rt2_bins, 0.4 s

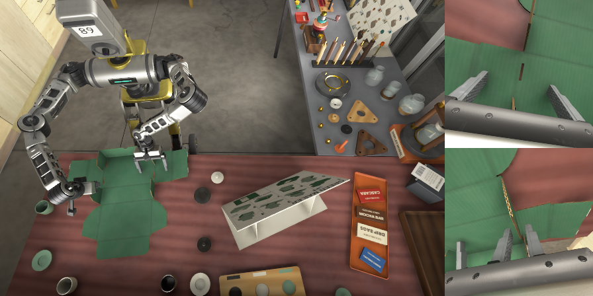R 499 -168 66, -44 -1 -90, 1 -100 0, 25. L 425 74 18, 44 0 -90, 1 -100 0, 110. Base. Camera 865 390 1014, -46 2 -89, 8 100 -3

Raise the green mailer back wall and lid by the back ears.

0 164 129 119 128 102 127 197 128 128 128 128 128 128 0 128 128 128
